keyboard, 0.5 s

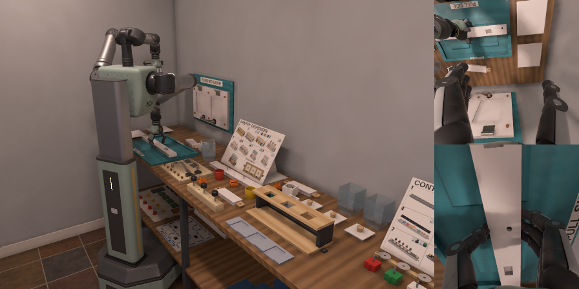R -423 757 2242, 0 100 0, -84 0 -55, 47, tips 0 -37 144, 23 28 146, 0 28 146, -23 28 146. L -449 334 2506, 0 100 -1, -41 1 91, 126, tips 0 76 145, 23 -74 147, 0 -74 147, -23 -74 147. Base. Camera 1619, 0 32 95, 100 0 0

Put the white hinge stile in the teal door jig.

R> d25 f3 w16 x15
